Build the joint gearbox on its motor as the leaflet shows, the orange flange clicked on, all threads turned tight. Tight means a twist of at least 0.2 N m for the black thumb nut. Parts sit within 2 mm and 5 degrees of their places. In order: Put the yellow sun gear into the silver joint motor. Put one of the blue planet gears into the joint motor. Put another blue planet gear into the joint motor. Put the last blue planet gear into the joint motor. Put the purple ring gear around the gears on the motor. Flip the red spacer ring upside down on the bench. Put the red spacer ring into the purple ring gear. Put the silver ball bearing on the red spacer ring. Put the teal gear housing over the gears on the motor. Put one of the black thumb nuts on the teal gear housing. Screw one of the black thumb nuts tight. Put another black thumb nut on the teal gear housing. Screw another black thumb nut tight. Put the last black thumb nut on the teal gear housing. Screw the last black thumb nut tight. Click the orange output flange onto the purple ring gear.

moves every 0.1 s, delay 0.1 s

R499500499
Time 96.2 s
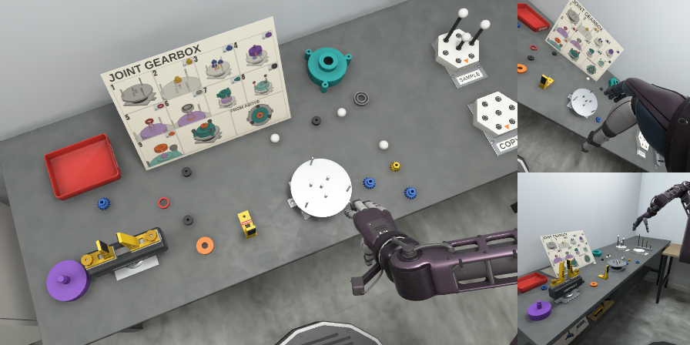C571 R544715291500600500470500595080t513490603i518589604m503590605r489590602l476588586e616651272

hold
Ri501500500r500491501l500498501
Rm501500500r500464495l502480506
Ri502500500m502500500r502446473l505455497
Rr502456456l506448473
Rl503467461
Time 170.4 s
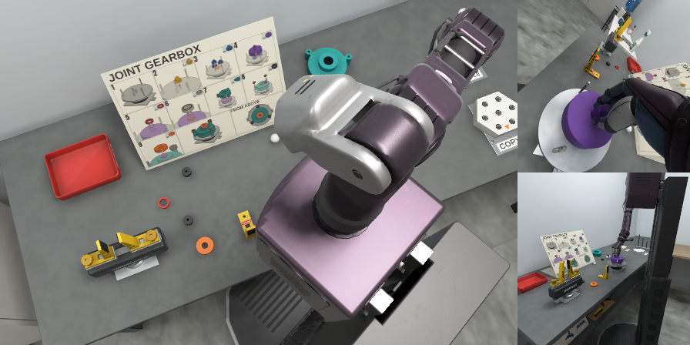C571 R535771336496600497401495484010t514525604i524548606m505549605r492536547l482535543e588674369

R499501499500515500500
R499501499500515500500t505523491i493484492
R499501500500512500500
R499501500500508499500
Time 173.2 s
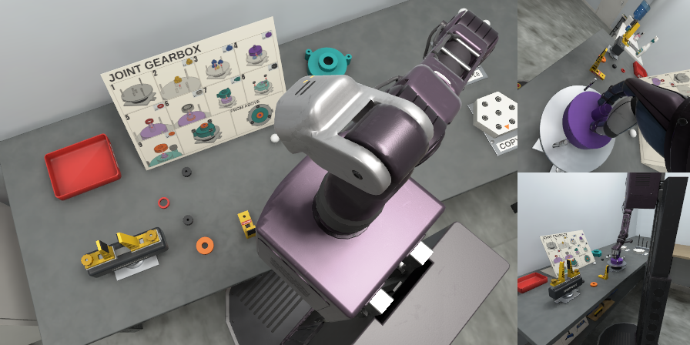C571 R536774336496600496404495473032t513516604i520562605m505561605r492534550l482534546e587676370

R498490499t500502500r500500502l500500502
R498480499t500496500i500505500m500505500l500500502
R494470499500501500500t500494500r500500502
R487464499500502499500t500495500m500505500
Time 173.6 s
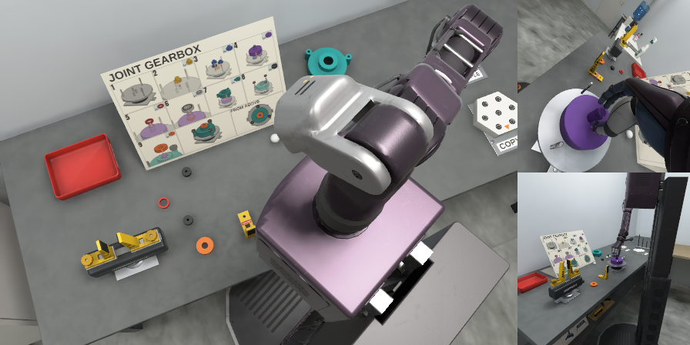C571 R535769336496600496404495473035t513516604i520564605m505563605r492534553l482533549e588674371

R472466498500503499500r500500502l500500501
R458471496501503500500
R448479495501503499500
R444486495
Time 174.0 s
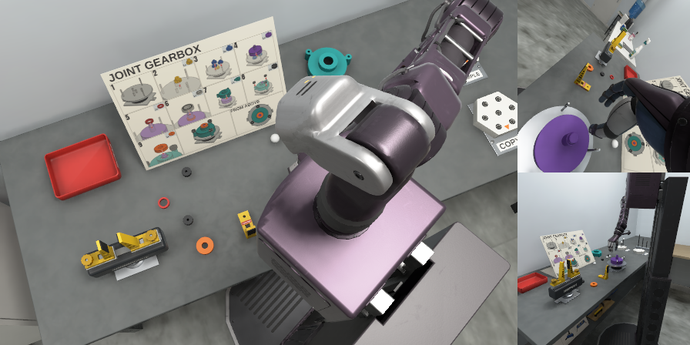C571 R523756335496600498403496477041t513512604i520566605m505567605r492534555l482533550e585668375

R442491496500502499500e453518516
R442495496500503500500
R441498496500503500500
R441499495500503499500
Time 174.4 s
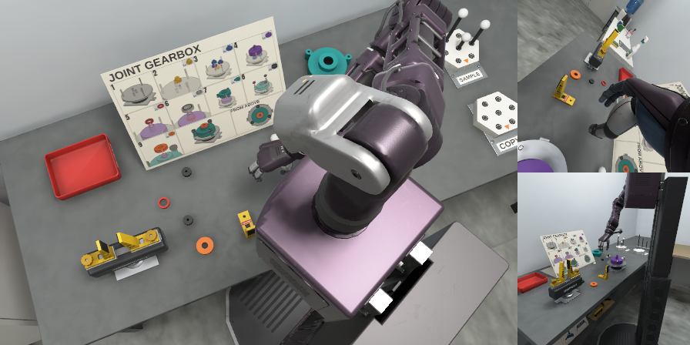C571 R501753334498600498402497481041t513512604i520566605m505567605r492534555l482533550e568675380

R441500495501503499500
R442501495501504500500
R442502495501503500500e446509495
R443504495501503500500e446506493
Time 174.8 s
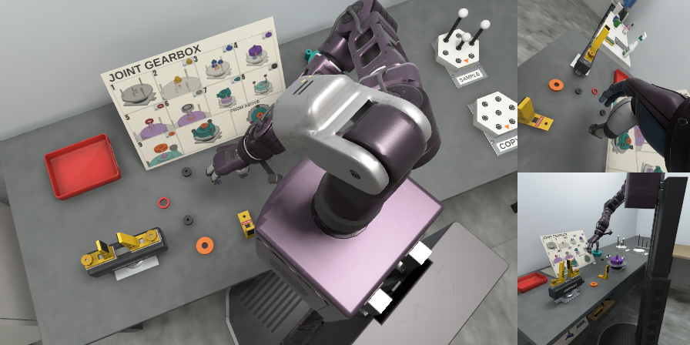C571 R477754332499600498401498485041t513512604i520566605m505567605r492534555l482533550e546682381

R443507495501503500500
R443511495501503500500
R445516495501503500500
R448522496500503500500
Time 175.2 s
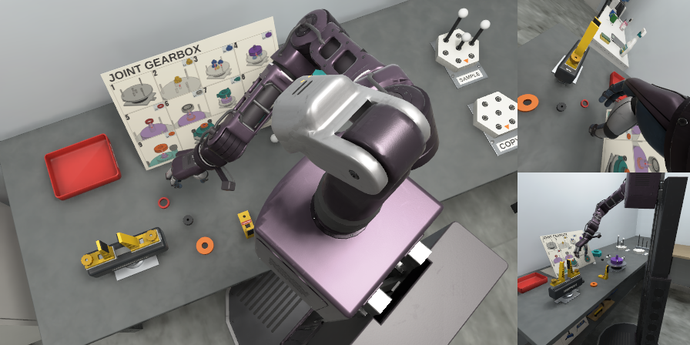C571 R454757330499600499401499489041t513512604i520566605m505567605r492534555l482533550e525685376

R454531496500503500500
R462537496501503500500e467516466
R474540497501503500500
R485539498501503500500
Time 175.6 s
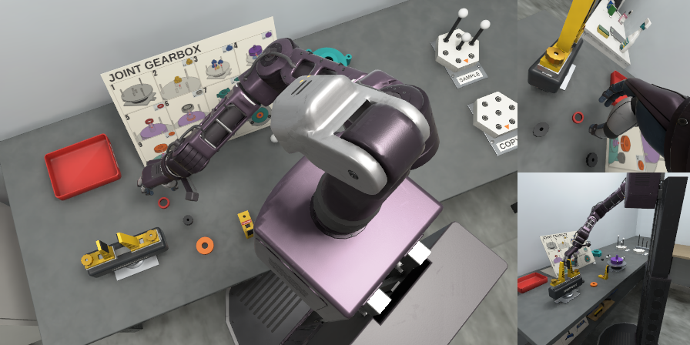C571 R437770328500600500400500493041t513512604i520566605m505567605r492534555l482533550e509690364

R494535499501503500500
R499527499
R501517499
hold
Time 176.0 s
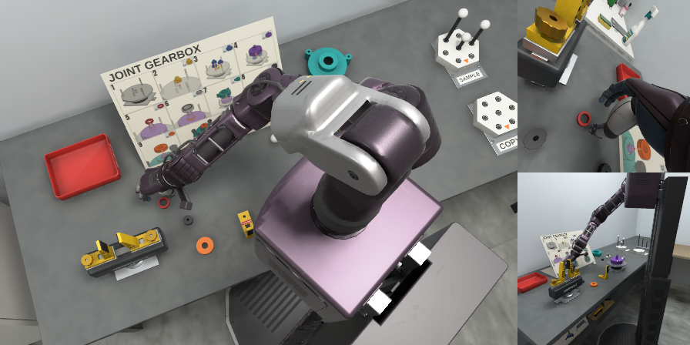C571 R434783328501600500400501496041t513512604i520566605m505567605r492534555l482533550e505697353

hold
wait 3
R501501499
hold
hold
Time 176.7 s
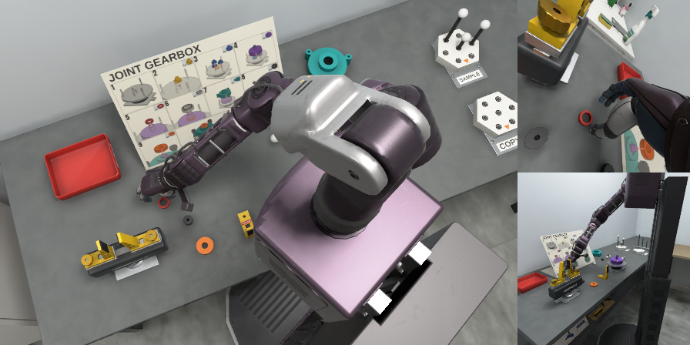C571 R434784328500600500400500496041t513512604i520566605m505567605r492534555l482533550e505698352

hold
R500507498
R500515497
R499519496
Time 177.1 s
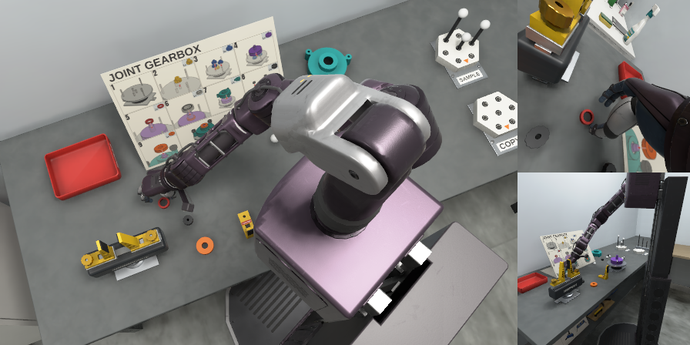C571 R434786328501600500400501496041t513512604i520566605m505567605r492534555l482533550e505699351

R499518497t500506500i500495500m500495500
R500515498
R500511499i500495500m500495500
R500507500t500504500i500496500m500495500
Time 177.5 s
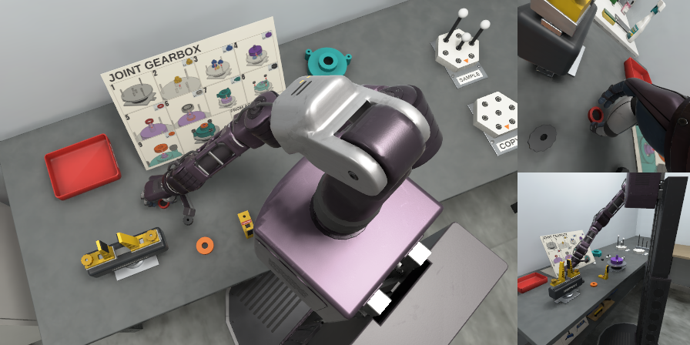C571 R434793327501600500400501496033t513517604i520562605m505563605r492534555l482533550e503702344

Rt500504500i500496500m500495500
R500502499t500504500i500496500m500495500
Rt500504500i500496500m500495500
Rt500499500i500495500m500501500
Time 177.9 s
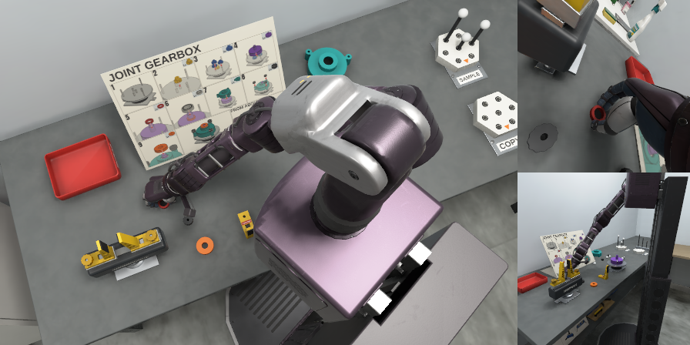C571 R434794327500600500400500496025t513520605i520558605m505558605r492534555l482533550e502703341

Rt500504499i499499500m500499499
Rt501509498i499498499m500497499r500500499l501500498
Rt501512497i499497499m500495499r500500498
Rt501509498i500497499m500497499
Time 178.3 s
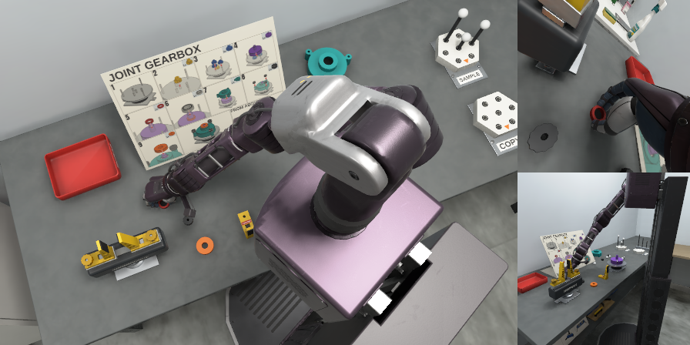C571 R434794327500600500400500496024t513521604i520557605m505557605r492534555l482533549e502703341

R500495499i499496499m500496498r500500498l501500498
R500485499r500500498
R505476500500502500500m500495499r500500498l500500498
R513470501500504500500t500507499i500497500r500500498l500500498e518491535
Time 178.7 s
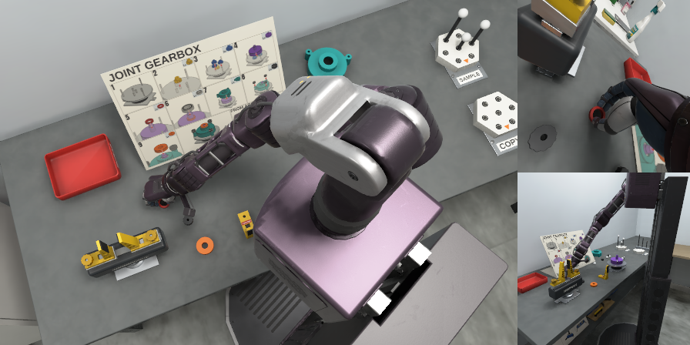C571 R434790327501600500400501496018t513524604i519556605m505555604r492534552l483533547e503702344

R527472501500505500500t500508498i500496499r500500498
R541477502500506500500t501509498m500496499r500500498l500500498
R550483502499507500500r500500498l500501498
R554485502500508500500t501505499i500497500m500496499r500500498
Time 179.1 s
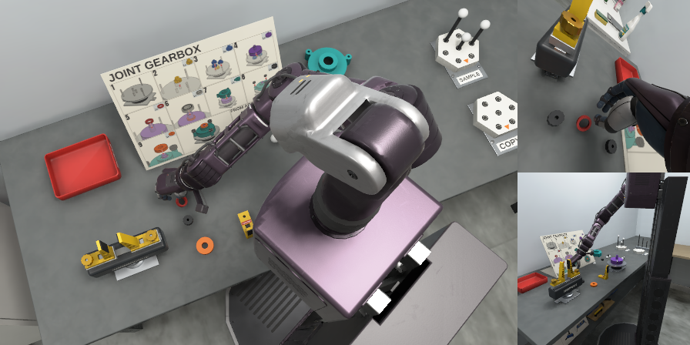C571 R446780328500600500400500504008t513531602i519552604m505552604r492534550l482533545e515700358

R555487502500508500500t500503499i500497500r499501498e549500518
R556488502500507499500t499496503i501499502m500498502r500500507l500499506
R556489502500507499500t499496503i500499501m500499502
R544491501500506499500t499497503i500498501m500498502
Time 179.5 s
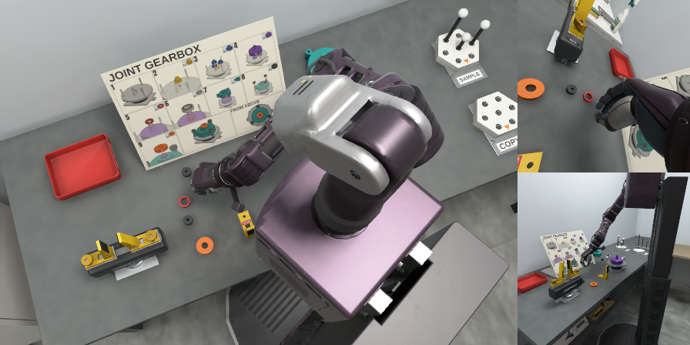C571 R468774330500600500401500514005t513532603i520550605m505549605r492534552l482533547e535700366

R523496500t500503501i500495500m500495500
Rt500505500i500495500m500495500
Rt500506500i500494500m500494500
R498500499t500503500i500497500m500500499
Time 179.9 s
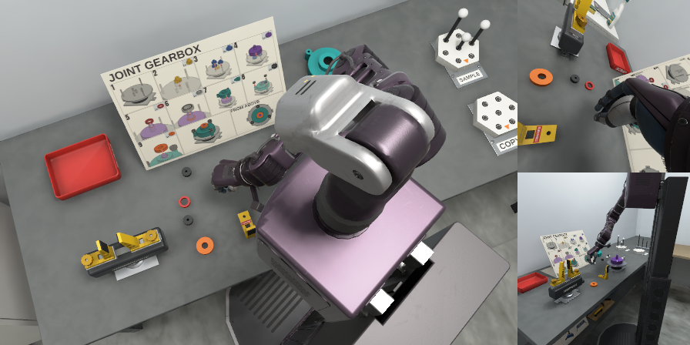C571 R477773331501600500402501519000t513533605i520546606m505545605r492534556l482532550e545699367

R495495499500497500500t500497500i500502500m500505500
R489491499500492500500t500487500i501514501m500515500
R480492498500489500500t500479500i501521500m500520501
R470495497500489500500t500481499i500516499m500517500
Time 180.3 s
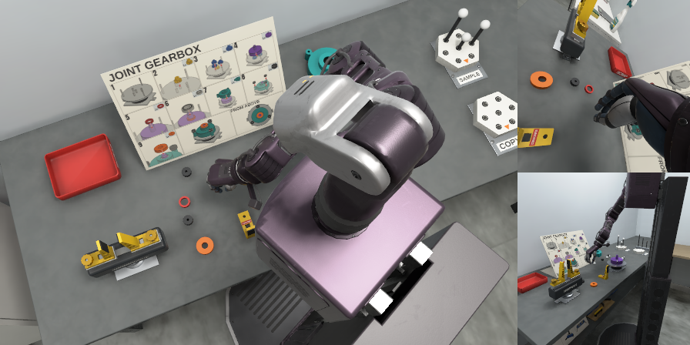C571 R474771330501600500401501512011t513528605i520551606m505553605r492534556l482532550e543698369

R462498496500489500500i499511499
R457500496500489500500
R457505497500489500500t500498500e457492496
R459512497500489500500m500501500
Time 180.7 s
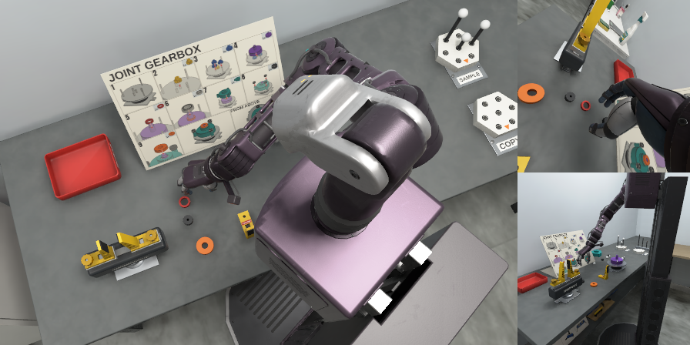C571 R459770329501600500400501496040t513513604i520566606m505566605r492534556l482532550e530696369

R468519498500489500500
R480524498500489501500
R491524498500491501500
R497521498
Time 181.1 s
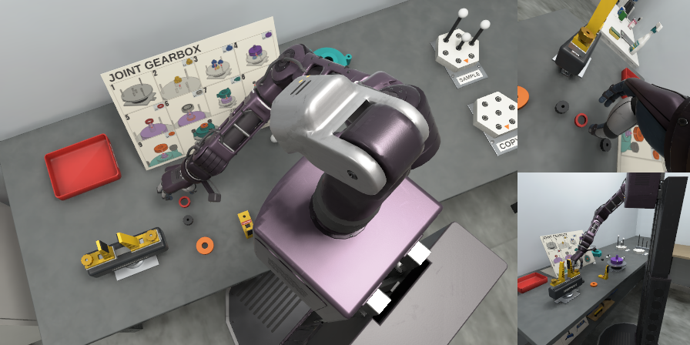C571 R448778328500600500402500481042t513512604i520566606m505567605r492534556l482532550e516695364

R499513499500498500500
R500506499
hold
hold
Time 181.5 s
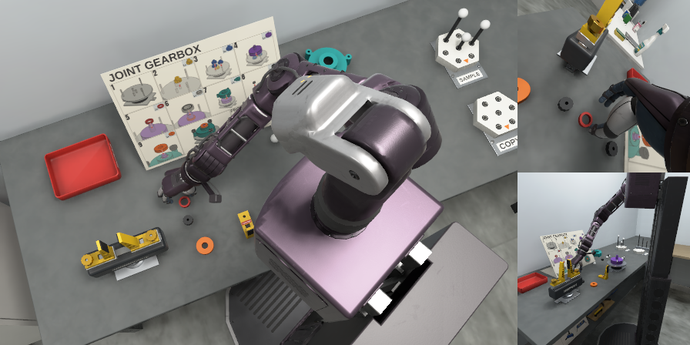C571 R447783328500600500402500478042t513512604i520566606m505567605r492534556l482532550e514697361

R501508499
R501516499
R501521498
R501520498t500505500i500495500m500495500
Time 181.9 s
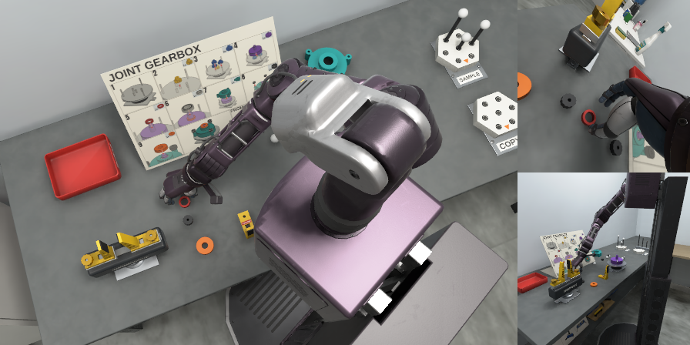C571 R448787328500600500402500478042t513512604i520566606m505567605r492534556l482532550e514699359

R501516498
R500512499t500505500i500494500m500495500
R500507499t500504500i500494500m500495500
R499504500t500504500i500494500m500495500
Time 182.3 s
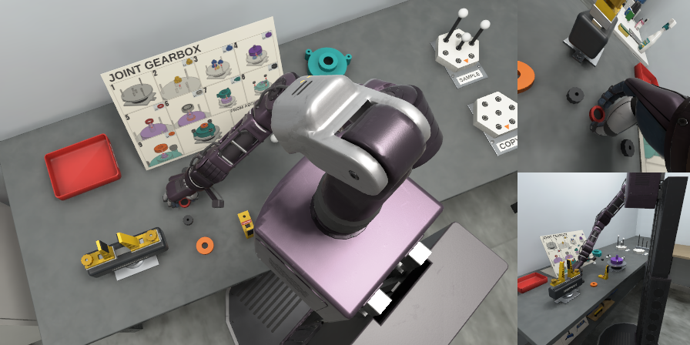C571 R448794328500600500402500478031t513517605i520561606m505562605r492534556l482532550e513702354

Rt500504500i500494500m500495500
Rt500499500m500495500
Rt500499500i500499500m500495500
Rt500504499i500497499m500499499
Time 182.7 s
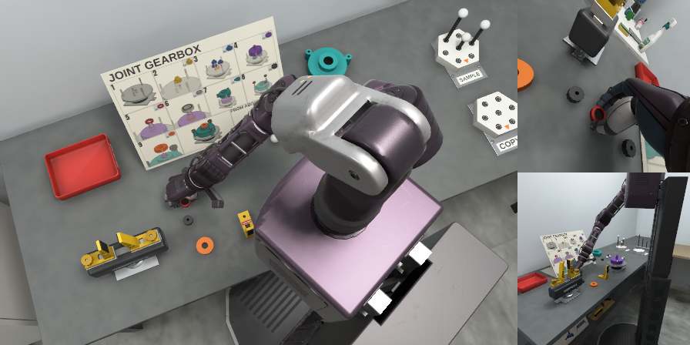C571 R448794328500600500402500478026t513517605i520556606m505556606r492534556l482532550e513703353

Rt501511498i500496499m500499499r499500499l500500499
Rt501513498i499495499m500499499r499500497l501500498
Rt501511498m500497499
R500495499t501509498i499494498l501500498
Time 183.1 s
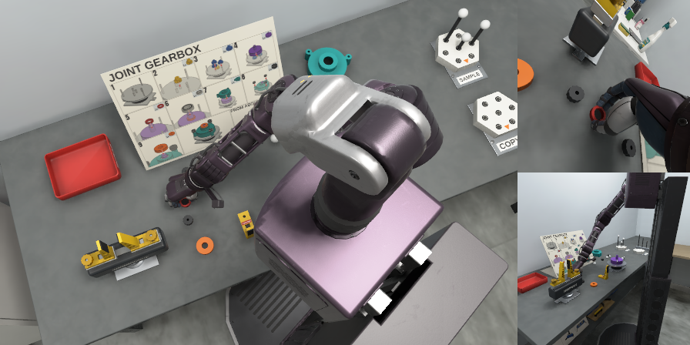C571 R448794328500600500402500478024t513520604i520556606m505556605r491534554l482533548e513703353

R500485499r500500498l500500498
R504476499500502500500r500500498
R512471500500505500500e519490524
R526473501500508500500t501510498m500496499r500500498l501501498e531494524
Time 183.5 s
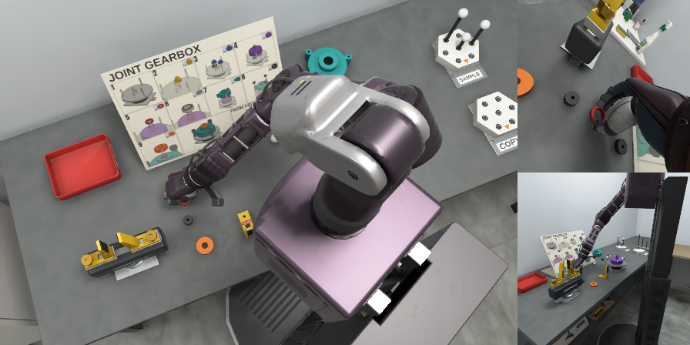C571 R449788328500600500402500480023t513519604i520556605m505556605r491534551l482533546e515701357

R539477502500510500500t501511498i499494499r500500498
R548482503500511500500t501512497i499493498m500495498r500500498
R553484503500511500500t500507498i499496499m500496498r500501498l500501499
R554486503500511500500t499498502i501499501m500497501r500500506l500499506
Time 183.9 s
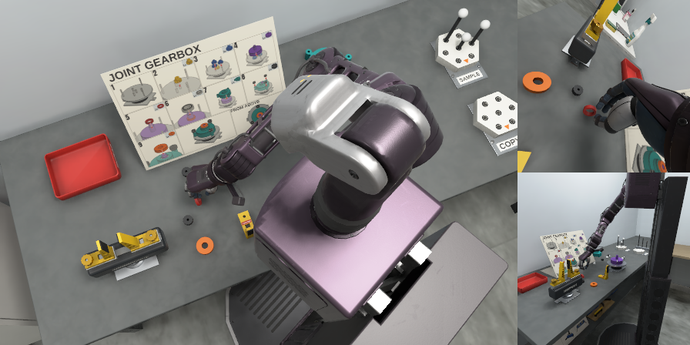C571 R465778330500600500400500494007t514530602i519549604m505551604r492534550l483534544e531699366

R552487502500511500500i501500502l500499506
R535492501t499497503i501499502m500499502
R514497500t500502501i500496501m500496501
Rt500505500i500494500m500495500
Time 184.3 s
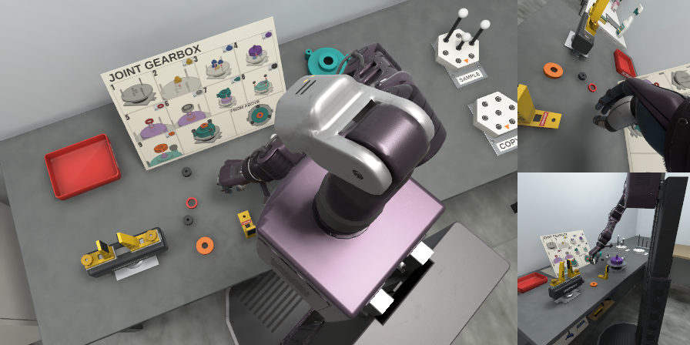C571 R482774331499600500400499505008t513528605i520548606m505549605r492534555l482533550e551699368

R499501499500500499500t500506500i500494499m500495500
Rt500505500m500495500
Rt500505500m500497500
R498498499t500501500i499500500m500501500
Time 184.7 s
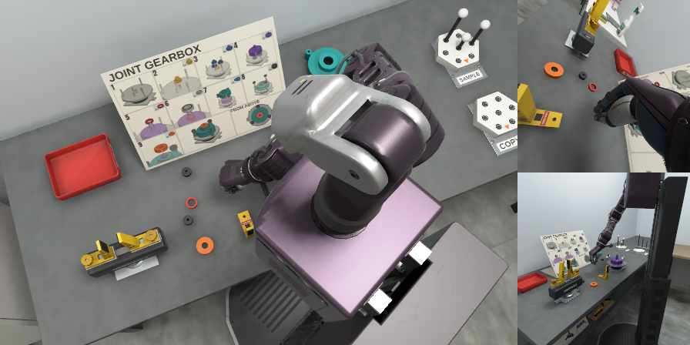C571 R481774331500600500400500505000t513534605i520542605m505543606r492534556l482533550e551698368

R490493498500501500500t500494500i501507501m500509500
R480490497500502500500t500484500i501517501m500515500
R468493496500503500500t500479500i501521501m500519500
R458498495i500516499m500516499
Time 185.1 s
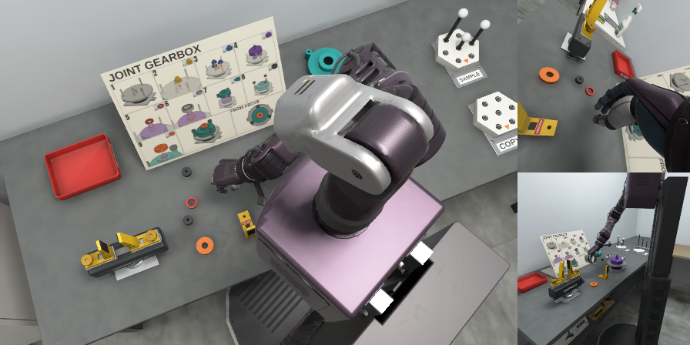C571 R477771330500600500400500507015t513525605i521553606m506553606r492534556l482533550e548699368

R451502494500502500500t500491499i499510499
R451508493500503500500m500505500e457508485
R459517494500503500500
R472524496500502500500t500499500
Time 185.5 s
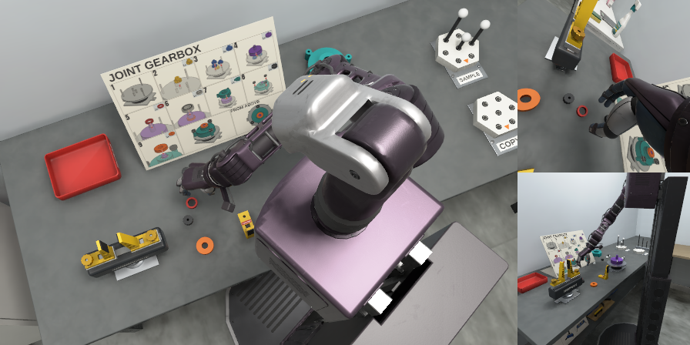C571 R458774328500600500401500511040t513513604i520566606m506566605r492534556l482533550e533702363

R486526498
R496522499501501501500
R500513499
R500504499
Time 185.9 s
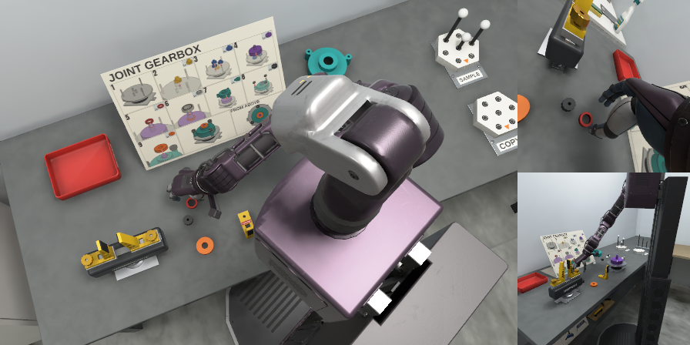C571 R452783327500600500401500512042t513512605i520566605m506567605r492534556l482533550e526706356

hold
hold
R500509499
R500517499
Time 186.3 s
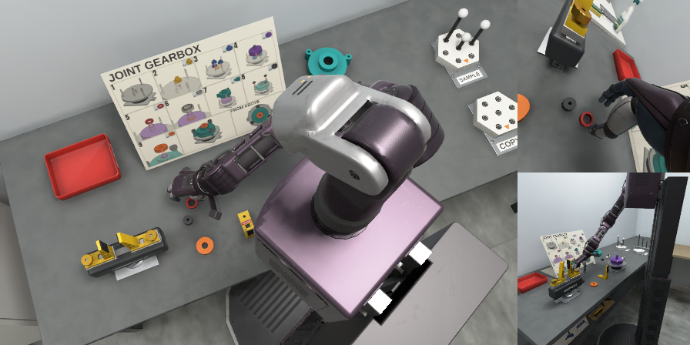C571 R452784327500600500401500513042t513512605i520566605m506567605r492534556l482533550e526706355

R500521499
R499520499t500505500i500495500m500495500
R500517499
R499512499t500505500i500494500m500495500
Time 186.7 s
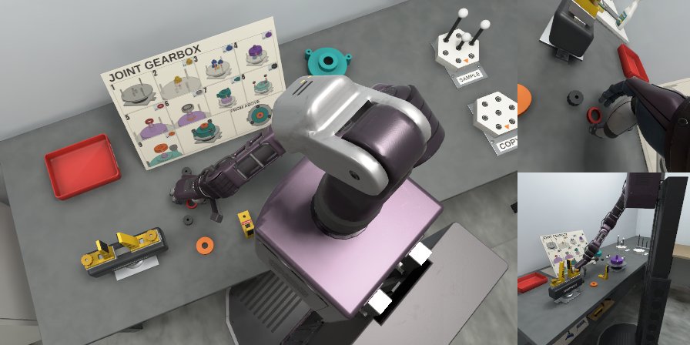C571 R452792327500600500401500512037t513514605i520564606m506564605r492534556l482533550e525709351

R500508499t500505500i500494500m500495500
R500504499t500504500i500494500m500495500
R500502499t500504500i500494500m500495500
Rt500505500i500494500m500494500
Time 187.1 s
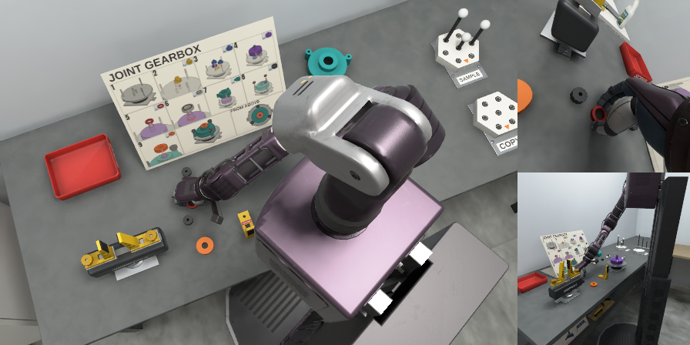C571 R453794327500600500401500512027t512518605i520557606m506558605r492534556l482533550e524710348

Rt500501500i500494500m500494500
Rt501504499i499498499m500499499
Rt501510498i499497499m500498499r500500499l500500499
Rt502515497i499496498m499497498r500500497l500500498
Rt502515497i499495498m499495498l501500498
